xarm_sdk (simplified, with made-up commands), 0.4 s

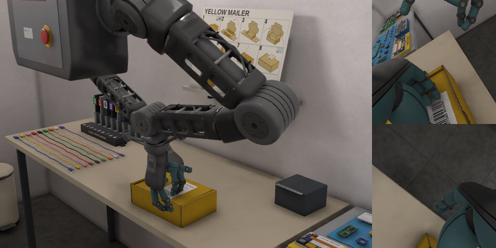R 201 -147 911, 73 7 -68, -68 -5 -73, 96, tips 15 -12 123, 23 104 125, 6 106 125, -10 40 66. L 271 -12 846, 0 0 -100, -15 99 0, 38, tips 15 -20 124, 24 -73 125, 6 -73 126, -10 -40 66. Base. Camera -525 -1048 1440, 62 73 -29, 76 -65 -1
right.set_servo_cartesian([200.7, -147.0, 911.1, -132.7, 0.6, -85.4])
right.set_gripper_position(850)
right.move_thumb(14.6, -12.3, 122.8)
right.move_index(23.3, 104.2, 124.8)
right.move_middle(6.4, 106.2, 125.3)
right.move_ring(-10.0, 39.8, 65.7)
left.set_servo_cartesian([270.7, -12.1, 846.1, 179.9, -0.2, -171.5])
left.set_gripper_position(339)
left.move_thumb(14.7, -20.1, 124.4)
left.move_index(24.1, -73.4, 125.2)
left.move_middle(5.8, -73.4, 125.6)
left.move_ring(-10.0, -40.4, 66.1)
base.move(0.0, 0.0, 0.0)

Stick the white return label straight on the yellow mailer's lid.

right.set_servo_cartesian([201.0, -146.0, 910.9, -132.7, 0.6, -85.4])
right.move_thumb(14.7, -12.4, 122.8)
right.move_index(23.4, 105.5, 124.7)
right.move_middle(6.5, 106.5, 125.5)
right.move_ring(-10.0, 39.8, 65.8)
left.set_servo_cartesian([271.5, -10.9, 839.6, 179.9, -0.2, -171.5])
left.set_gripper_position(341)
left.move_thumb(14.4, -21.1, 124.3)
left.move_index(24.1, -73.5, 125.2)
left.move_middle(6.1, -75.7, 126.7)
left.move_ring(-10.0, -40.4, 66.2)
